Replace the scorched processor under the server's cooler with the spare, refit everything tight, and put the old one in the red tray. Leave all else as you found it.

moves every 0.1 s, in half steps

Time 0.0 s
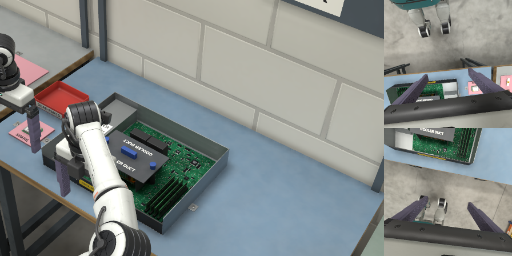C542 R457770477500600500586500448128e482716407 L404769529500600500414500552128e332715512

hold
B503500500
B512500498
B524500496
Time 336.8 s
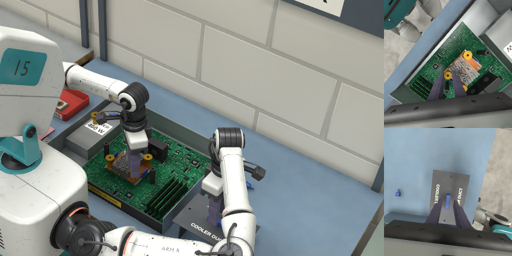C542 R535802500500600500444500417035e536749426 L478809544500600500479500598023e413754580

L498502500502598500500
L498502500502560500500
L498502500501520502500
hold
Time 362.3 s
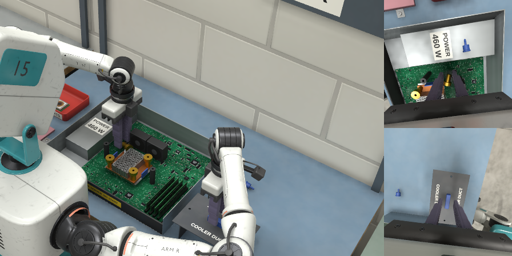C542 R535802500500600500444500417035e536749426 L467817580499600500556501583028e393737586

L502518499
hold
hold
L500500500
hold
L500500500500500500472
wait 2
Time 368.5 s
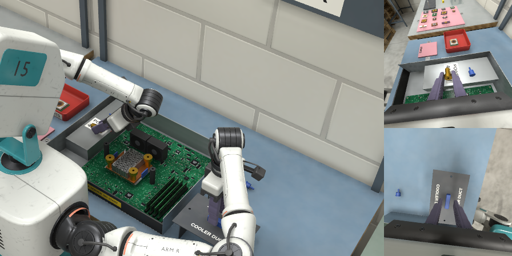C542 R535802500500600500444500417035e535749427 L448808587442572539556500583023e417733566

L498492500488500482500
L500486500476500463500
L500484500472500458500
L500486498473500460500
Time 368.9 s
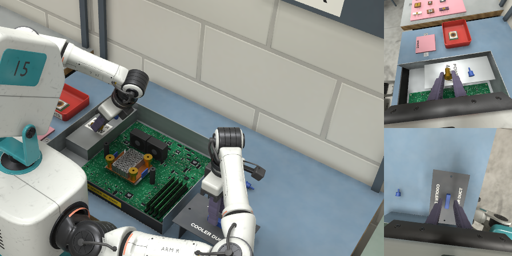C542 R535802500500600500444500417035e535749426 L448806587460587527556500583023e403727574

L502488499473500460500
L502490499473500460500
L500494498471500460500
L500494498471500460500
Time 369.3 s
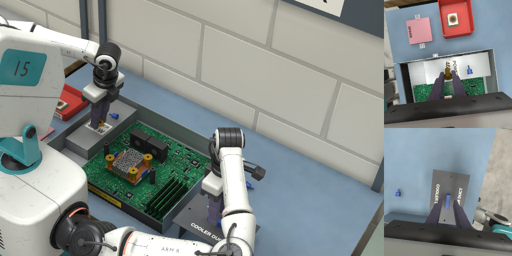C542 R535802500500600500444500417035e535749426 L448804587489599507556500583023e381727584

L500496500473500460500
L500498500473500460500
L500500500473500460500
L498504501473500460500e410552514
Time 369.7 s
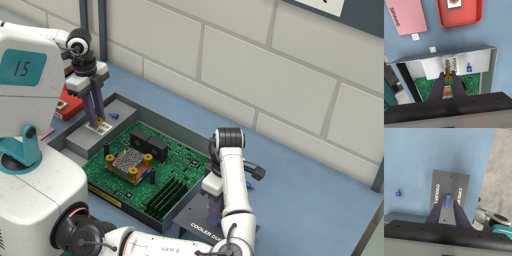C542 R535802500500600500444500417035e535749426 L448804587520597486556500583023e359737591

L500504500471500460500
L500506498473500460500
L500506500481500470500
L500504500489500485500
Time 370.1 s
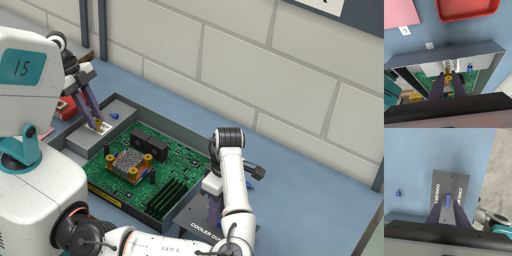C542 R535802500500600500444500417035e535749426 L448805587546583469556500583023e343749592

L502502499495500495500
hold
hold
hold
L500502502
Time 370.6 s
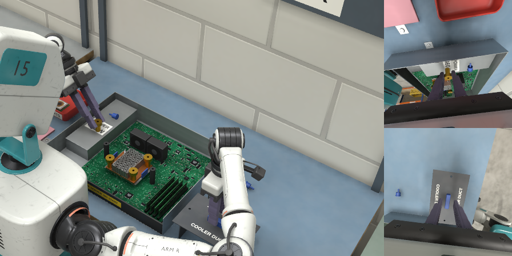C542 R535802500500600500444500417035e536749426 L448805587548581467556500583023e342750592

hold
L500504500
L500504500
hold
hold
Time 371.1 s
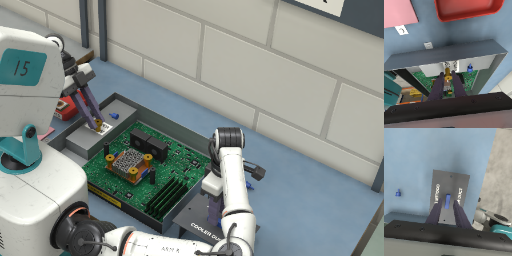C542 R535802500500600500444500417035e536749426 L448806587548581467556500583023e342751592

L500504500500500500511
hold
hold
hold
hold
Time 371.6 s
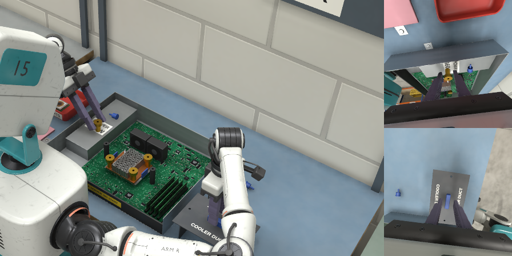C542 R535802500500600500444500417035e536749426 L448806587548581467556500583034e342751592

L500500500
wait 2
L500498500508500510500
L500498500515500522500
L500498498519500530500
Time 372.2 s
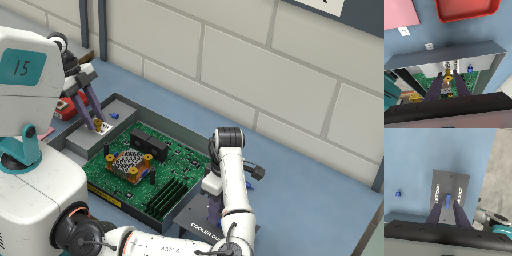C542 R535802500500600500444500417035e536749426 L448806587542587472556500583034e346747592

L500498500519500530500
L498498500519500530500
L498496500519500530500
L500496500522500528500
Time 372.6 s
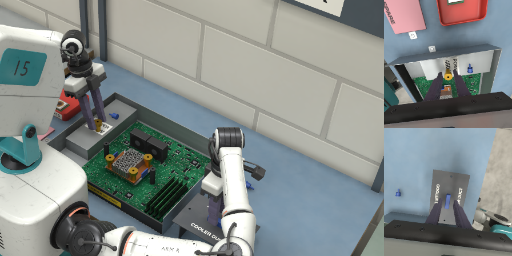C542 R535802500500600500444500417035e536749427 L448805587520597486556500583034e359737591

L500498500520500528500e565456482
L500498500516500525500
L500498498513500520500
L500498500508500510500
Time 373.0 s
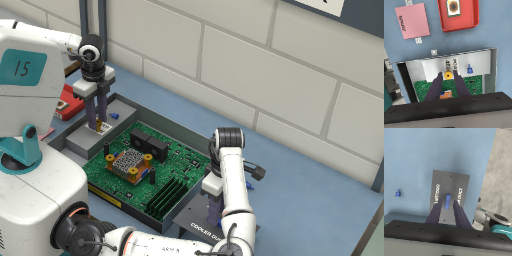C542 R535802500500600500444500417035e536749427 L448805587502600499556500583034e372730587

hold
L500500500500500500500
hold
L500500500500500500466
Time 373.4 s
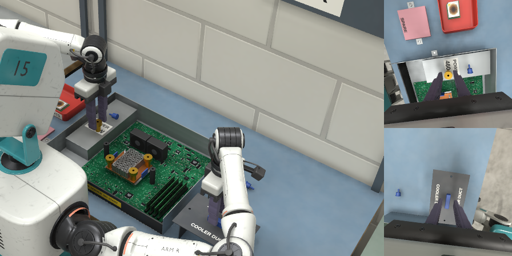C542 R535802500500600500444500417035e535749427 L448805587500600500556500583034e373729587

hold
hold
hold
hold
hold
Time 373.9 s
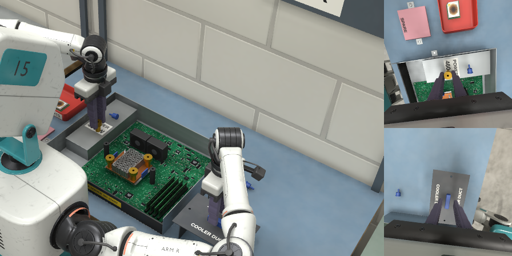C542 R535802500500600500444500417035e536749426 L448805587500600500556500583023e373729587

hold
hold
L500490500500498500500
L500480500500496500500
L500476498500496500500
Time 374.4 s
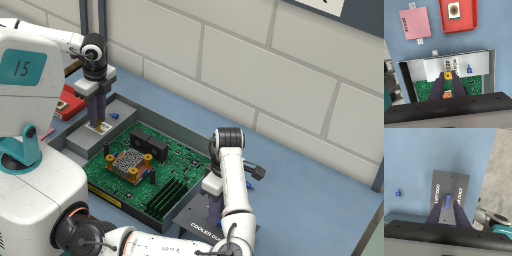C542 R535802500500600500444500417035e536749426 L448802587500600500554500584023e373729586

L503476497500496500500
L520478485500496500500
L537482470500496500500
L547490462500496500500
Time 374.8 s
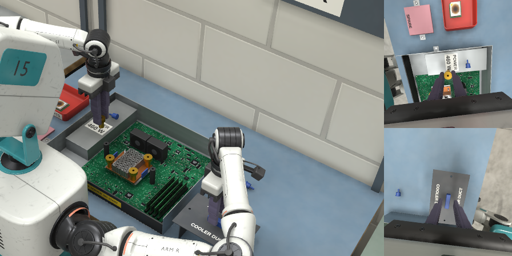C542 R535802500500600500444500417035e535749427 L452798583500600500552500585023e377726584

L552496460500496500500
L552500458500496500500
L552500458500496500500
L551504462500496500500
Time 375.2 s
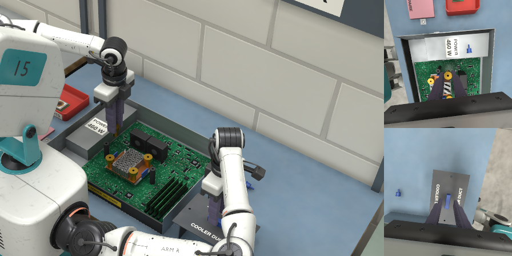C542 R535802500500600500444500417035e536749427 L463797574499600500549500587023e389725580

L544512464500496498500
L526518478499494498500
L508520494
L500522502500496500500
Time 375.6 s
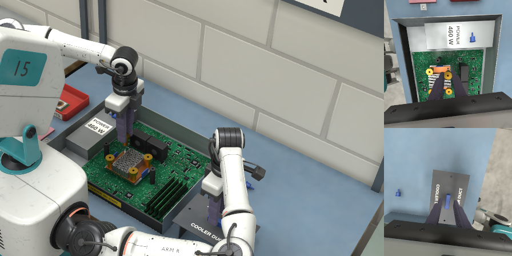C542 R535802500500600500444500417035e535749427 L470801569500600500546500589023e395726578

L500522502500496500500
L500520500500496500500
L500516500500496500500
L500508500
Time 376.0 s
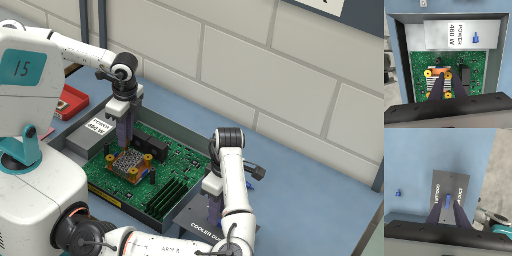C542 R535802500500600500444500417035e536749426 L470805569500600500543500590023e396728579

hold
L500500500
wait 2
L498502500
L498502501500506500500
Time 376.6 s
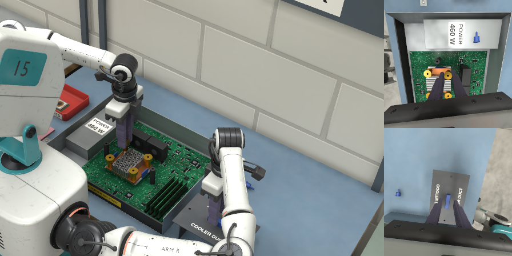C542 R535802500500600500444500417035e536749426 L469806569500600500544500590023e396728579

L500502502500544500500
L502502500500586500500
L500502500500604500500
L500502500500606500500
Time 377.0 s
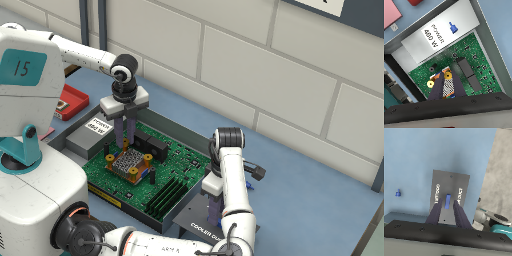C542 R535802500500600500444500417035e536749426 L470807569500600500589500546023e396732582

L500502500500606500500
L502502500500608500500
L500504500500608500500e500516508
L500504500500606500500
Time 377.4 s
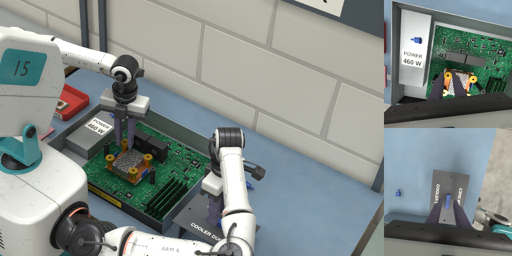C542 R535802500500600500444500417035e536749426 L470807569500600500594500466023e396737584

L500504500500606498500
L500504500500608500500
L500504500500608500500
L500504500500606500500
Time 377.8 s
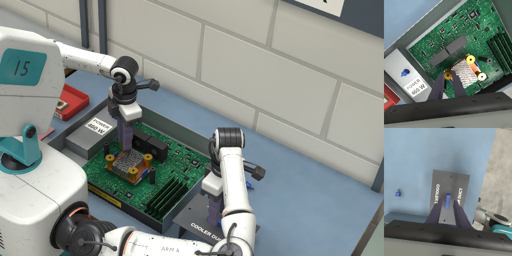C542 R535802500500600500444500417035e536749426 L470808569500600500539500408023e396741586

L500504500500606500500
L502504499500608500500
L500504498500608500500
L500502500500606500500e501510502
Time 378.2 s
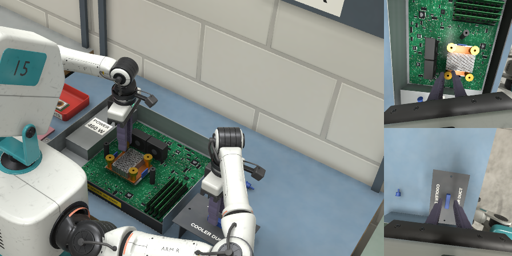C542 R535802500500600500444500417035e536749426 L470809569500600500459500409023e397746587

L500502500500606500500
L500502498500608500500
L500502498500608500500
L500502498500608500500
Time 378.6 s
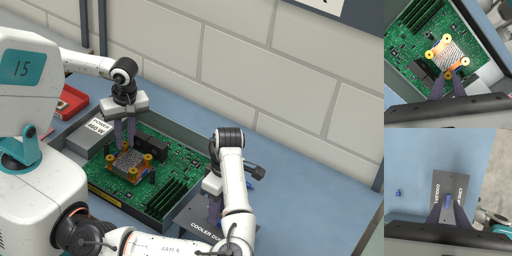C542 R535802500500600500444500417035e536749426 L470809569500600500405500469023e397748588

L500502498500608500500
L500502498500608500500
L500502498500608500500
L500502500500606500500e502506500
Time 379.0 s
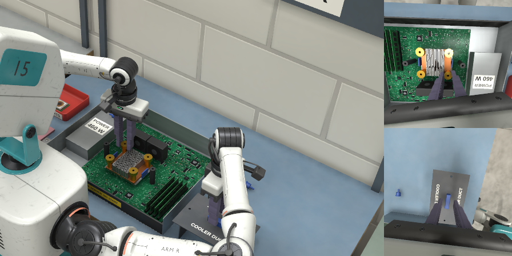C542 R535802500500600500444500417035e536749426 L470809569500600500413500549023e397752589

L500502500500606500500
L500502500500608500500
L500502500500608500500
L500502500500600500500
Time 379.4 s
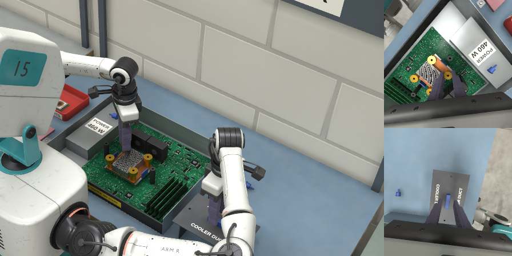C542 R535802500500600500444500417035e535749426 L470809569500600500476500597023e398753589

L500502500500562500500
hold
hold
hold
L500502500502502500511
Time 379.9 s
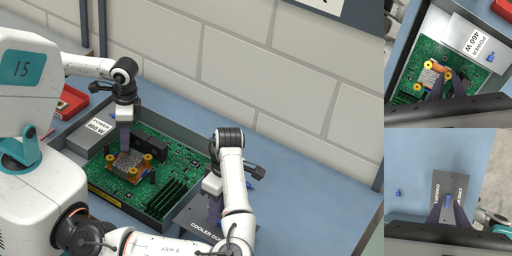C542 R535802500500600500444500417035e535749427 L470809569500600500493500600023e398754589

L500502500502494500500
L500500500500454500500
L500500500500414500500
L500500500500398500500e496486499
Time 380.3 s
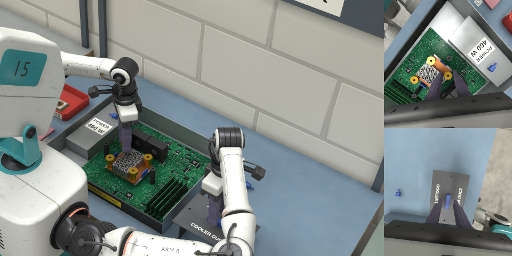C542 R535802500500600500444500417035e535749427 L470809569500600500461500592034e398754589

L500500500500396500500
L500500500500396500500
L500500500500396500500
L500500500500394500500
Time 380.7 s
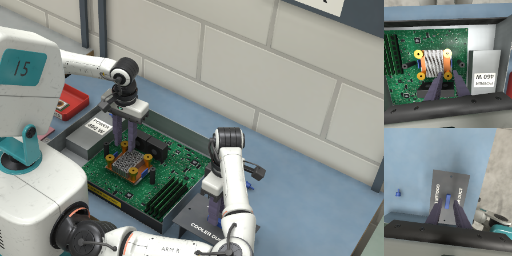C542 R535802500500600500444500417035e535749427 L470809569500600500407500536034e398751588

L500500500500394500500
L502500500500396500500
L500500500500396500500e497482497
L500500500500396500500
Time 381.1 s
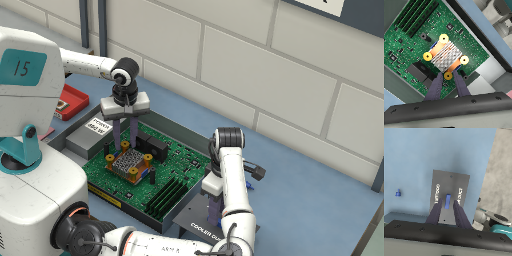C542 R535802500500600500444500417035e536749426 L470809569499600500410499457034e397748588

L500498500500396498500
L500500500500396498500
L500500500500394500500
L500500500500394500500
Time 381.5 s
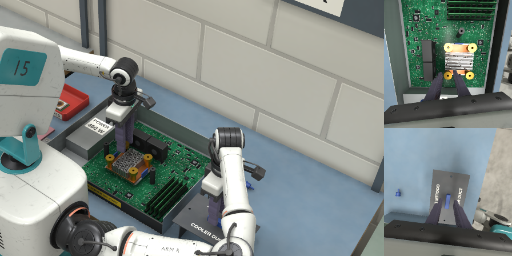C542 R535802500500600500444500417035e536749426 L470809569500600500468500405034e397745587

L500500500500396500500
L500500500500396500500e498480493
L500500500500396500500
L500500500500396500500
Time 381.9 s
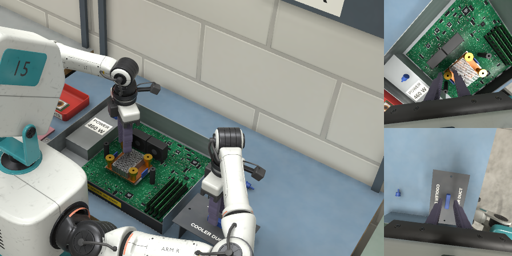C542 R535802500500600500444500417035e536749426 L470809569500600500546500411034e396742586

L500500500500396500500
L500500500500396500500
L500500500500396500500
L500500498500396500500
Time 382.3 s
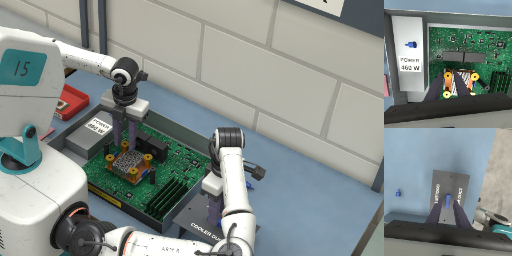C542 R535802500500600500444500417035e535749427 L470809569500600500596500472034e396738585

L500500500500394500500e499474487
L500500500500394500500
L500498500500396500500
L500498500500396500500
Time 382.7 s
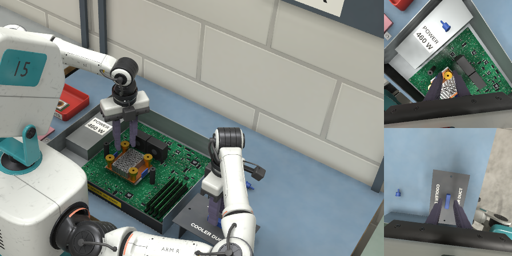C542 R535802500500600500444500417035e535749427 L470809569500600500587500550034e396733582

L500500500500404500500
L500500500500440500500
hold
L500500500500498500500
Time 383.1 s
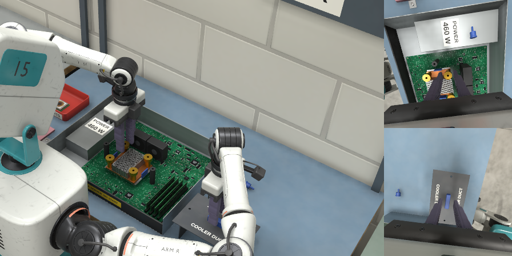C542 R535802500500600500444500417035e535749427 L470809569500600500555500584034e396730581

hold
L500500500500500500466
hold
hold
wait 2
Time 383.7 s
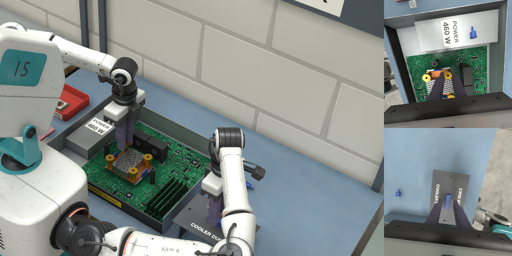C542 R535802500500600500444500417035e535749427 L470809569500600500555500584023e396730581

hold
L500500500500508500500
L500500500500546500500
L500500500500584500500
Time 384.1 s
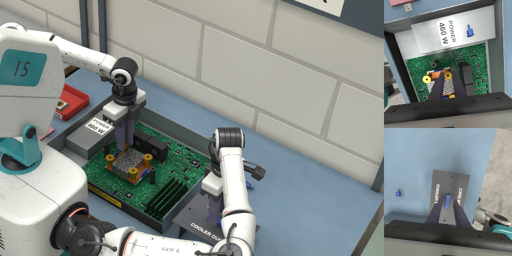C542 R535802500500600500444500417035e535749427 L470809569500600500567500574023e396731581

L500500500500602500500
L500500500500604500500
L500500500500604500500
L500500500500606500500
